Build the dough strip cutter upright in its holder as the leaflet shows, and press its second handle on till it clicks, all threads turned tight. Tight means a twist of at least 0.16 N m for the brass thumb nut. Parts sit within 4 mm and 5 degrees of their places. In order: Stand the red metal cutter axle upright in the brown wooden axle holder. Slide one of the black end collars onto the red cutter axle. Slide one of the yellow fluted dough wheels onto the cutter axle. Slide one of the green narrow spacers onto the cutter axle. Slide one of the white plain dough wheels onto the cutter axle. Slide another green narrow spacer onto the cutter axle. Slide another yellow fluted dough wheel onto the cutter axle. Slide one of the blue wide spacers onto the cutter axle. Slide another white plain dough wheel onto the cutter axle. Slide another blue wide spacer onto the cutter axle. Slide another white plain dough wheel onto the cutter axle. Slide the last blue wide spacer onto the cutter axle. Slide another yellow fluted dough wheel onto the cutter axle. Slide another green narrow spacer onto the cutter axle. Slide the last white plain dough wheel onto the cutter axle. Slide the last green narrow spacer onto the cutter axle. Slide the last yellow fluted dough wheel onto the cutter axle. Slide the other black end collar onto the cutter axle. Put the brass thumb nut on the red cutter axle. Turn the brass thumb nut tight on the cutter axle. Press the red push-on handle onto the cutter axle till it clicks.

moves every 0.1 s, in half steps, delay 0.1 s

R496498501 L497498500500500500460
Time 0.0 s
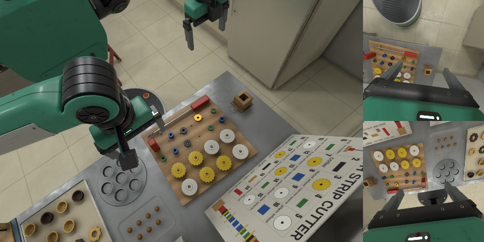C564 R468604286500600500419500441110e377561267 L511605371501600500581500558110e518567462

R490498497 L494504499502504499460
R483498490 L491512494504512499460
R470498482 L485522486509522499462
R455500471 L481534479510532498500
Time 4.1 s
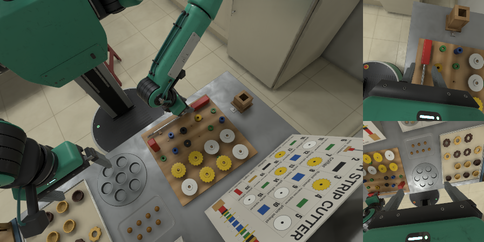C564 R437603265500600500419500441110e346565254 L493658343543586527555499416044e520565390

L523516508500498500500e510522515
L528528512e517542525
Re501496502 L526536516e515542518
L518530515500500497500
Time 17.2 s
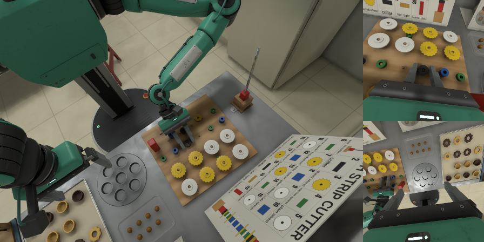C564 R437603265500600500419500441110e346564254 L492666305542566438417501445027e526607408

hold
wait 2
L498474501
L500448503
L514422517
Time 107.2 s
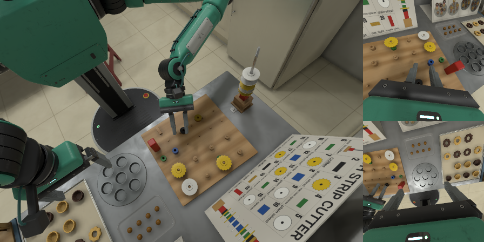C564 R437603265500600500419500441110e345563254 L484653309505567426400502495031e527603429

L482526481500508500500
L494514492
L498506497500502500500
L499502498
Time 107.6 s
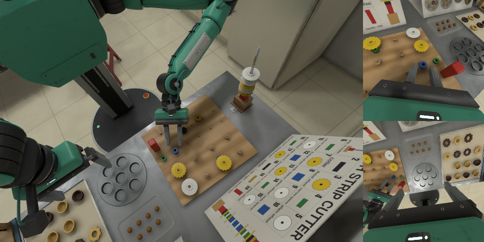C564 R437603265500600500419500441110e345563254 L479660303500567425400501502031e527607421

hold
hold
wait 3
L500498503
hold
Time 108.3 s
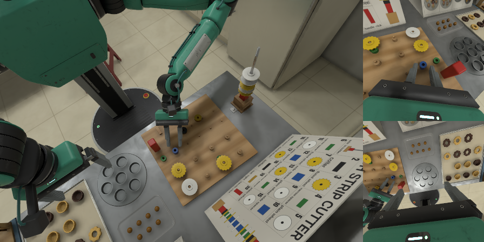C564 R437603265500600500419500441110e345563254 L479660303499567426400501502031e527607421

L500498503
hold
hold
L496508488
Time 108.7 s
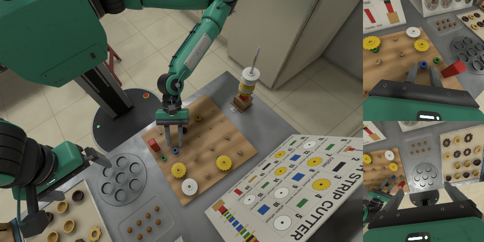C564 R437603265500600500419500441110e345563254 L479660303499567426400501502031e527607421

L497520478499500498500
L497522475
L496516481
L498508490
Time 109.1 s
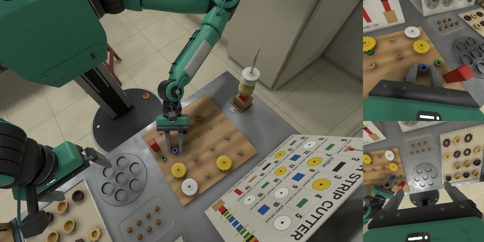C564 R437604264500600500419500441110e345563254 L479664298500567425400502502031e526609417

L498502497
hold
hold
L498498501500500500469
hold
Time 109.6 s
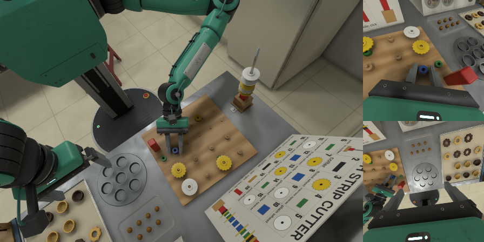C564 R437603265500600500419500441110e345563254 L479665297500566425400502502031e526610416

hold
hold
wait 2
L498476501
L502452503500498500500
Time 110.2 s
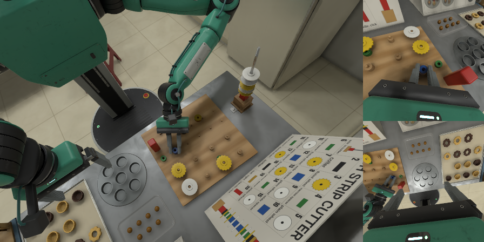C564 R437603265500600500419500441110e345563254 L479665297500566425400502502020e526610416

L516428513500492500500
L536408526500484500500
L556404541500480500500
L570408551500482500500
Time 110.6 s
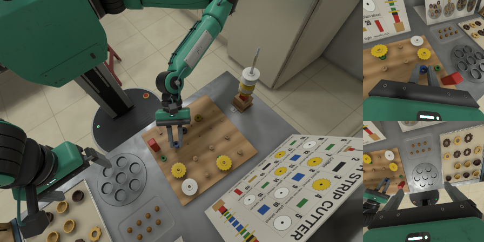C564 R437603264500600500419500441110e345563254 L483650300505566425400502495020e528602420

L576410556500482500500
L577410558500480500500
L576410556500480497500
L575410555499482498500
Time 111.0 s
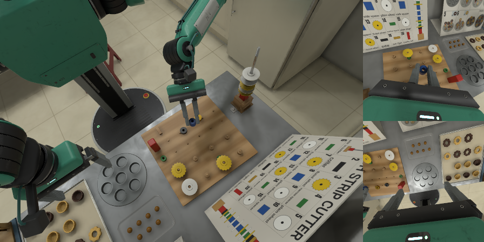C564 R437603265500600500419500441110e345563254 L500630313515566427402501481020e527592438

L575410557500482500500
L576408559500480500500
L575410557500480500500
L576410556502480499500
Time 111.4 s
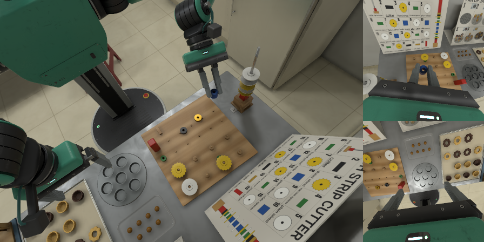C564 R437603265500600500419500441110e345563254 L517611326526566429406501467020e523587454

L576412556502480499500
L577418558499480498500
L579444560499482498500
L575474557500484500500
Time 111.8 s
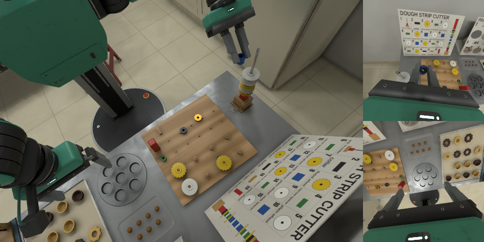C564 R437603265500600500419500441110e345563254 L534592339536566434412501453020e520585463

L550504540500488500500
L520520518500492497500
L503516505
L497504500500498500500
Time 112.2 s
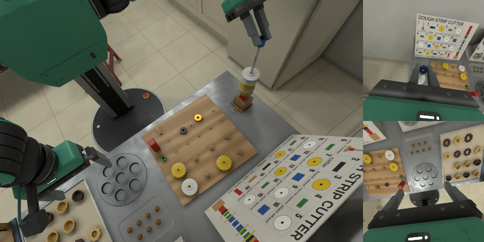C564 R437603265500600500419500441110e345563254 L546591348542566438416501445020e517586469

hold
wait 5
L496496501
hold
hold
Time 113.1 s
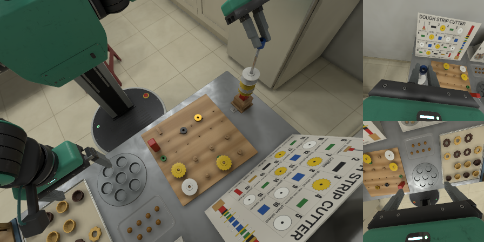C564 R437603265500600500419500441110e345563254 L546592348543566438417501444020e517586469

L497498500
L497500500
L496506501
L496508501
L497508502
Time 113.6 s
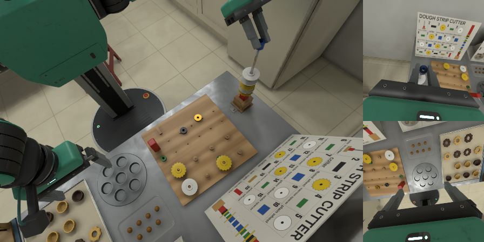C564 R437603265500600500419500441110e345563254 L546593348543566438417501444020e517586469

L497504502
L497500500
L497498500
hold
hold
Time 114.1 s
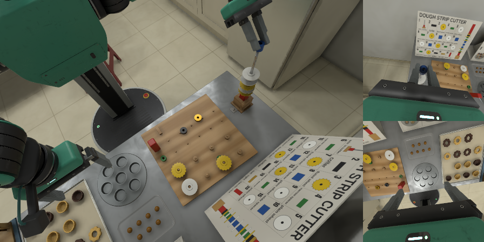C564 R437603265500600500419500441110e345563254 L546595348542566438417501444020e517587470

L496510501
L496528501
L498550501
L498570501
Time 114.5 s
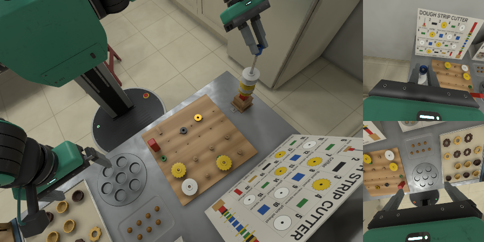C564 R437603265500600500419500441110e345563254 L546599348543566438417501444020e516587470

L498574501500500500500
L496570501
L496552501
L498530501
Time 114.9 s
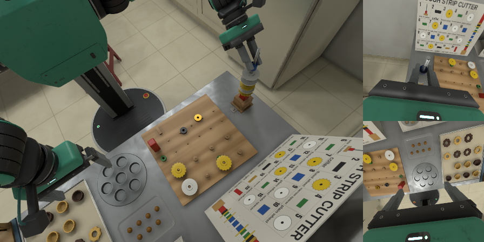C564 R437603265500600500419500441110e345563254 L546615347542566438417501444020e515589473

L498514501
L498506501500500500511
hold
hold
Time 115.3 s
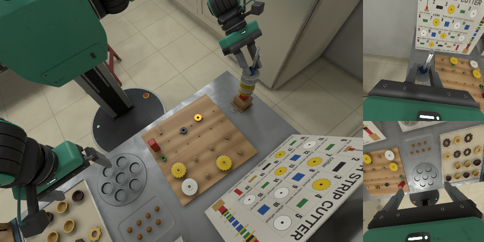C564 R437603265500600500419500441110e345563254 L546619347542566438417501445031e514589474

hold
L488482514
L474468528
L446464545
L423474547500500500532
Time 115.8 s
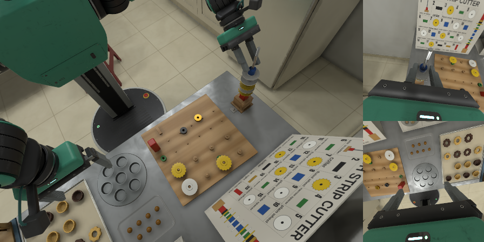C564 R437604265500600500419500441110e345563254 L544616350542566438417501444031e513589476

L421506502
L432540448
Re503504500 L457558408e560504401
L478562393
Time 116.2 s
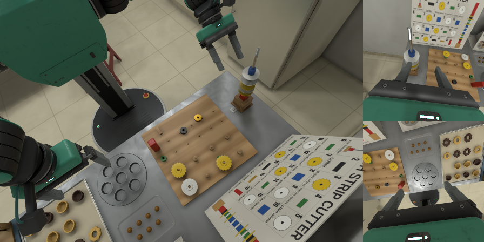C564 R437603265500600500419500441110e345563254 L528617351543566438417501444063e513589476

L487558387
L485562388
L485560388500500500500
L487562387
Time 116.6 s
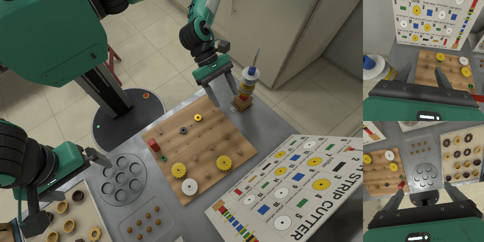C564 R437603265500600500419500441110e346564254 L525631326542566438417501444063e525591450

L485564388
L481566393500500500500
L479570412
L478572435
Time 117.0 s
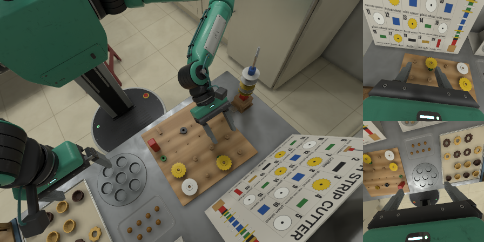C564 R437604265500600500419500441110e345564254 L522645301542566438417501444063e528598422

L487554460
L496532481e495514472
L498518494
L502508499
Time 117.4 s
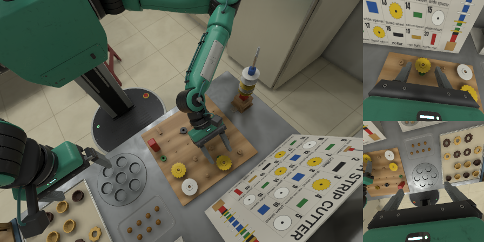C564 R437603265500600500419500441110e345564254 L520657291542566438417501444063e527604410

L500502500
hold
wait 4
L500498503
hold
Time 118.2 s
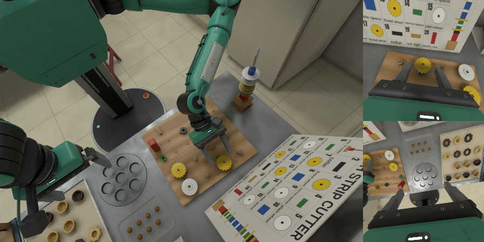C564 R437603265500600500419500441110e345564254 L520659290542566438417501445063e527604410

hold
hold
L506510491
L512522482
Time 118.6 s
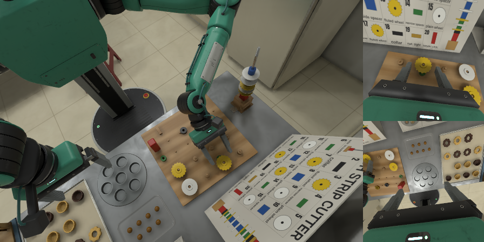C564 R437603265500600500419500441110e345564254 L521659290542566438417501444063e527604410

L511522480
L508516484
L504506492
L500500497
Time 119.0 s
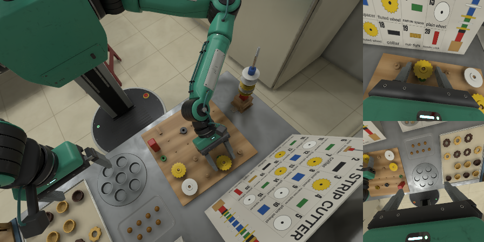C564 R437604264500600500419500441110e345564254 L523664286542566438417501444063e526606407

hold
L498498501500500500460
L498498501500500500460
L498498501499500498460
L498498501499500498490
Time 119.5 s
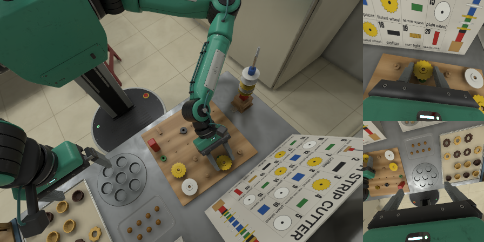C564 R437603265500600500419500441110e345564254 L523664286542566438417501444053e526607406

L498498501500500500490
L498498501500500500490
hold
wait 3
L498476501
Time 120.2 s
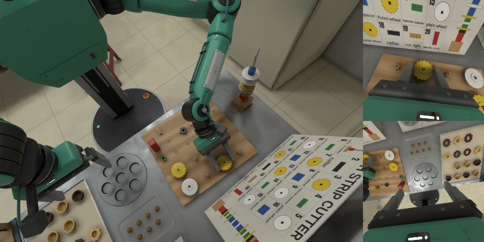C564 R437603265500600500419500441110e345564254 L523664286543566438417501445052e526607406

L500450503
L505422518
L514404537
L521396558
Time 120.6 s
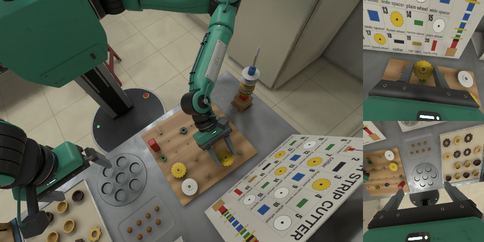C564 R437604264500600500419500441110e345564254 L524651289543566438417502444052e527602409

L527398574
L529400580
L529400580
L529400580
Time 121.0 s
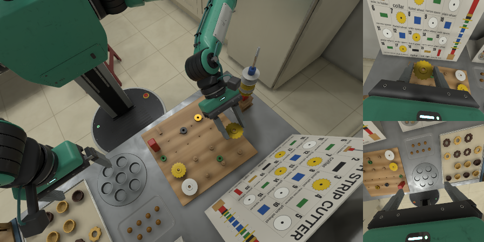C564 R437603265500600500419500441110e345564254 L530629305543566438417501445052e528592427

L529400580
L528400581e484472578
L528400581e481476574
L529400583e480486568
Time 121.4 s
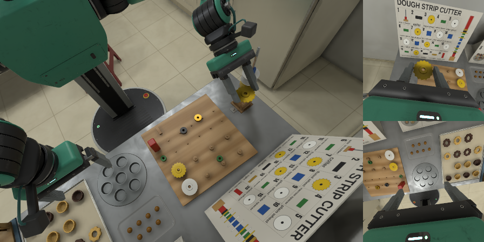C564 R437603265500600500419500441110e345564254 L537608323542566438417501444052e526585446

L530406584e477490565
L532436587
L531468583499500498500
L521498558
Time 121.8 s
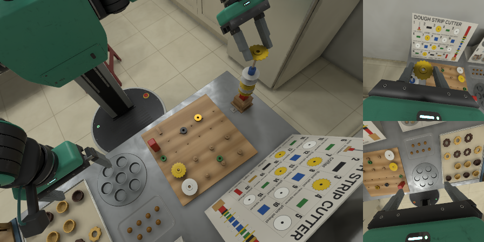C564 R437603265500600500419500441110e345564254 L544592342542566438417501445052e520584462

L508518529
L501516509
L498504501
hold
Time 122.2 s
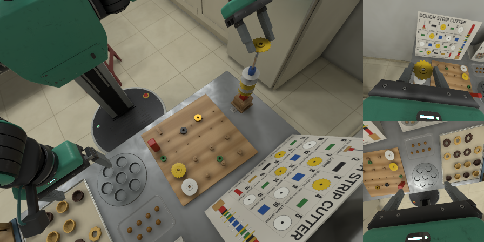C564 R437603265500600500419500441110e345564254 L546594348542566438417501445052e516586470

hold
hold
L497502500
L497508500
L496510501
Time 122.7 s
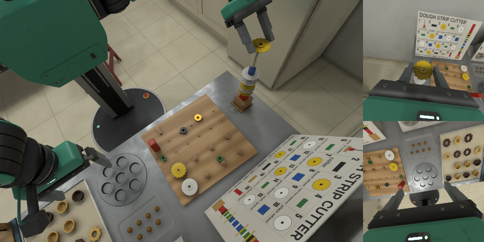C564 R437603265500600500419500441110e345564254 L546595348543566438417501445052e516586470

L496506501501500502500
hold
hold
hold
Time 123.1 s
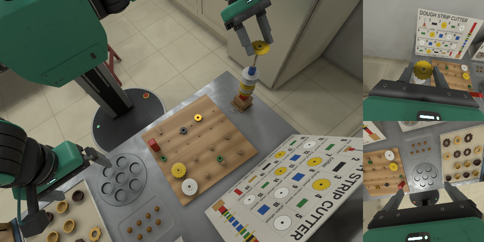C564 R437603265500600500419500441110e345564254 L546597348542566438417501445052e516586471

hold
hold
L496498501
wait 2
L497518500
L497542500
L498564501
L497576502
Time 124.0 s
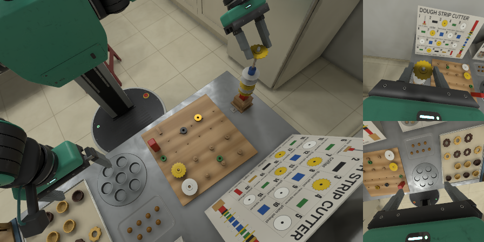C564 R437603265500600500419500441110e345564254 L546602348542566438417501445052e516587471

L496560501
L496538501
L497518500
L498506501500500500511
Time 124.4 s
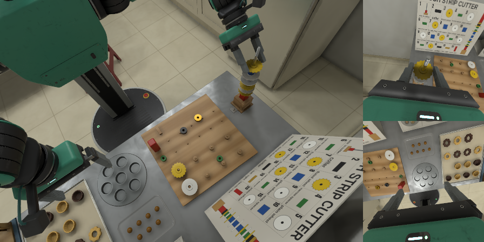C564 R437603265500600500419500441110e345564254 L546615348542566438417501445052e514589473

hold
hold
hold
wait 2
L488482514
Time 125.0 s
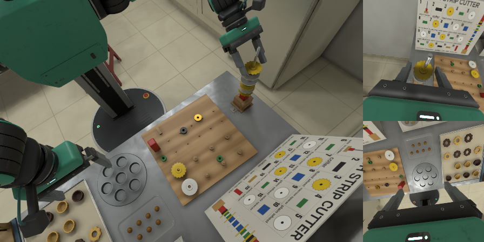C564 R437603265500600500419500441110e345564254 L546616348542566438417501445063e514589474

L474468528
L448464544
L423474547502500499468
L416506510
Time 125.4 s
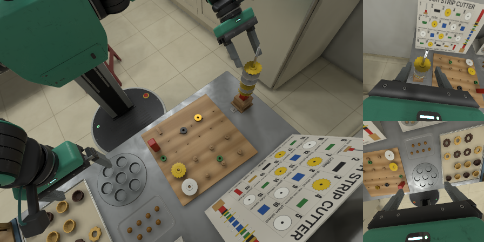C564 R437603265500600500419500441110e345564254 L540611354542566438417501445063e511589479

L423540464500500500500
L446562423
L473568402e559496393
L481570393e560500377
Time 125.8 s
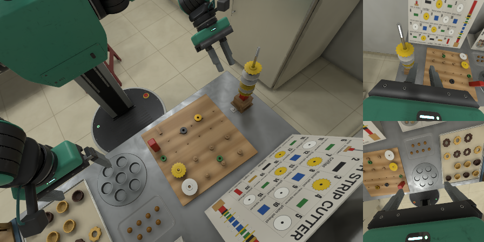C564 R437603265500600500419500441110e345564254 L525618348542566438417501444031e515589473

L480568395e551508374
L480568395500500500500e538516370
L481566393
L480570395
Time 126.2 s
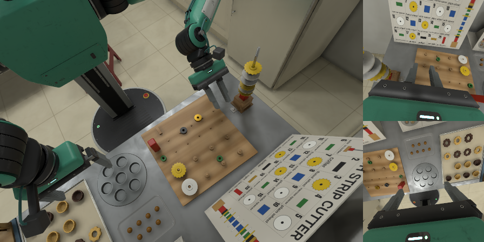C564 R437604265500600500419500441110e345564254 L522634324542566438417501444031e526590446

L477574401
L474574418
L473572438
L484552463
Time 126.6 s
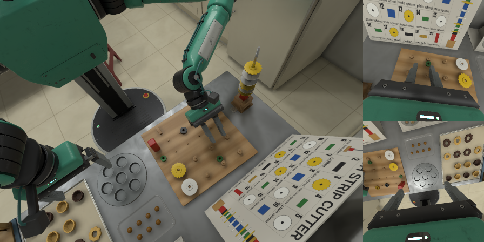C564 R437604264500600500419500441110e345564254 L517650302542566438417501444031e528598420

L495532482
L501516494
L502508499
L499502498
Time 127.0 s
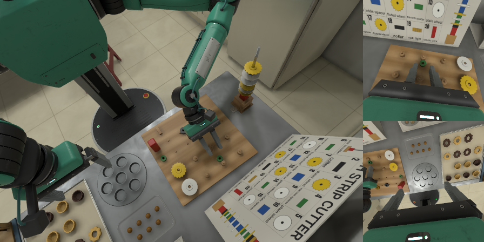C564 R437603265500600500419500441110e345564254 L516659296543566438417501444031e527603413

hold
L498498501
hold
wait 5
L501498502
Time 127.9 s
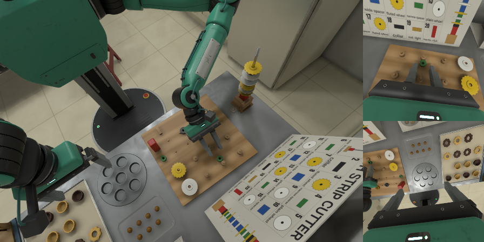C564 R437603265500600500419500441110e345564254 L516659296542566438417501444031e527603413

hold
L498498501
hold
L499500498
L508510487
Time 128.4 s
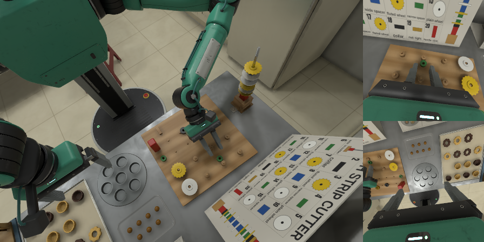C564 R437603265500600500419500441110e345564254 L516660296542566438417501444031e527603413

L517520476
L517524476
L513522481
L506512488
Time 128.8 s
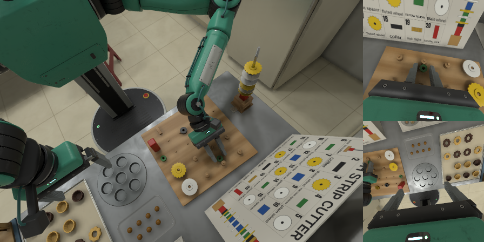C564 R437604264500600500419500441110e345564254 L520664291542566438417501444031e526605410

hold
L497498500
L498498501498500501469
hold
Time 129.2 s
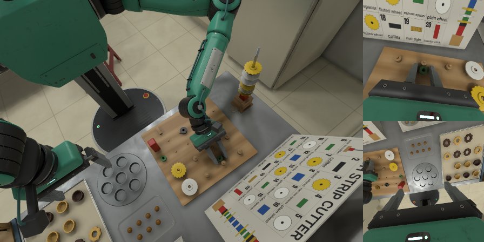C564 R437603265500600500419500441110e345564254 L520666290542566438417501444030e526606409

hold
hold
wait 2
L498476501e502484496
L500450503
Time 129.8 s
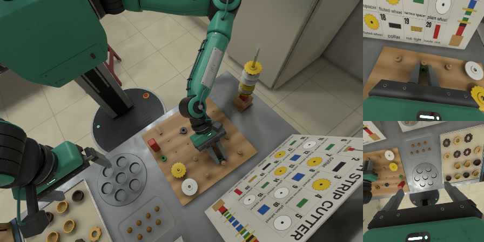C564 R437603265500600500419500441110e345564254 L520665290542566438417501444021e526606409

L507422517
L514400534
L524394554
L531394569
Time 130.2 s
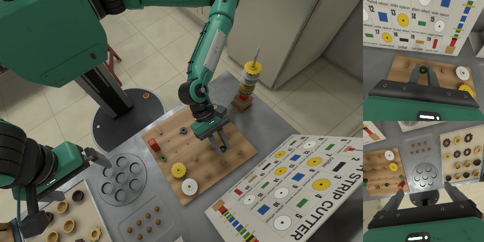C564 R437603265500600500419500441110e345564254 L523647296542566438417501444021e528598415

L533396575
L532398573
L532394573
L532396573
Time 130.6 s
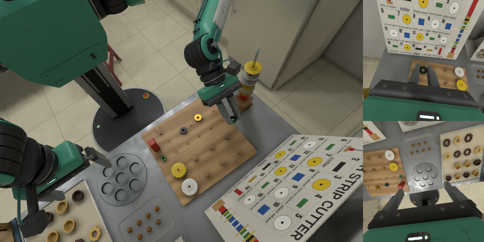C564 R437603265500600500419500441110e345564254 L530625312542566438417500444020e528588434

L533394575
L534394576e480476573
L531396576
L532402577
